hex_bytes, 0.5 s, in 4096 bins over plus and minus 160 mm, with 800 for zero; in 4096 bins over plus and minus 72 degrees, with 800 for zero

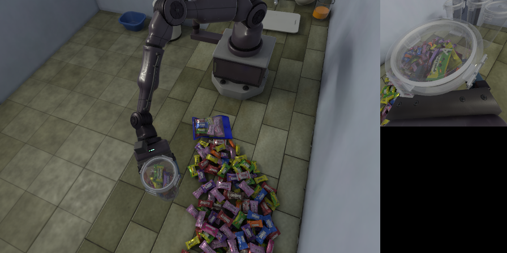R -114 580 190, 34 38 -86, -93 0 -37, 75. Camera 734, -6 85 53, 100 7 0

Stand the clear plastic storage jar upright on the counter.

8117AC7EB8147FF7F854D
